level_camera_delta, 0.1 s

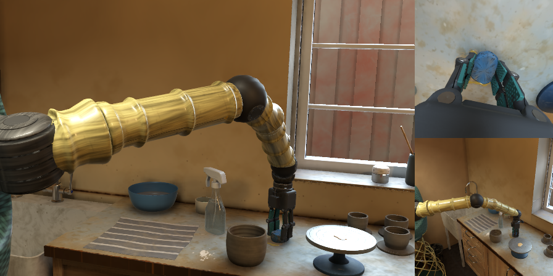R 259 578 1527, -1 100 -1, 67 0 -74, 43. Camera 609, 0 17 99, 100 -2 0

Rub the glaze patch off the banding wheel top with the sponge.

R484499533500500499499
